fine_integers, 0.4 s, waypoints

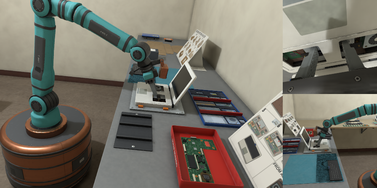R 452 587 29, 15 40 -91, -93 36 0, 47. Camera 1367 155 478, -84 33 -43, 32 94 9
45166,58727,2941,-15635,22716,3459,4713

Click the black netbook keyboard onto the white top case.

43458,59066,4807,-14811,23421,3320,4713
